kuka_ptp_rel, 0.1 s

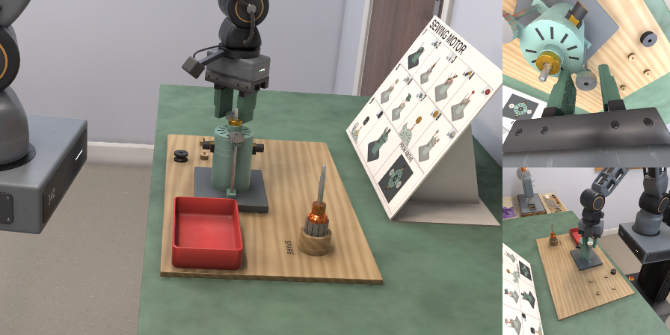R joints -20 19 114 0 47 142, 442 143 940, 0 0 -100, -85 53 0, 33. Torso joints 482. Base. Camera 505 -1205 1409, -2 92 -39, 99 5 8

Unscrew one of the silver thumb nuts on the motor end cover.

PTP_REL {A1 0.02, A2 0.08, A3 -0.08, A4 0.00, A5 0.03, A6 0.44}
GRIP(20.1)
